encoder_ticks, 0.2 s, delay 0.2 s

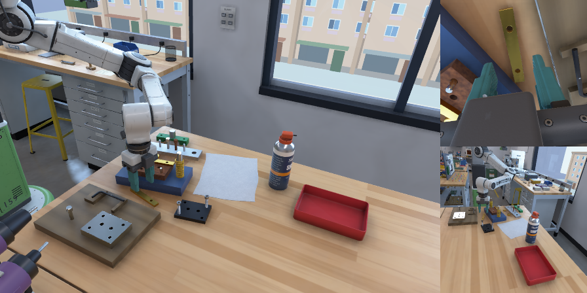R joints -46 65 95 92 -65 -87 -33, 782 -51 61, -1 0 -100, -27 -96 0, 47. Torso joints 593. Base. Camera 1284 -685 667, -31 80 -51, 92 39 4
1528,2787,3128,3098,1306,1057,1678,47,593,0,0,2048

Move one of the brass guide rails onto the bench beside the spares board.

1529,2782,3130,3092,1314,1064,1682,31,593,0,0,2048
